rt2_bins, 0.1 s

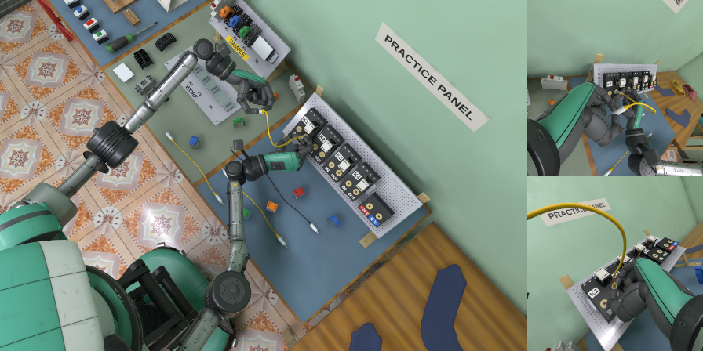R 747 45 139, 95 23 -20, 29 -89 36, 0, tips 20 35 106, 19 56 108, 6 45 63, -10 43 56, -22 42 51. L 672 145 215, -37 -80 -47, -93 29 23, 0, tips 17 -35 106, 19 -55 108, 7 -45 63, -10 -43 56, -22 -42 51. Base. Camera 382 -212 1125, 19 23 -95, 77 -64 0

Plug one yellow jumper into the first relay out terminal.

0 129 128 126 128 128 128 255 128 128 128 128 128 128 128 128 128 128 128 128 128 128 128 128 128 128 128 128 128 255 128 128 128 128 128 128 128 128 128 128 128 128 128 128 128 128 128 128
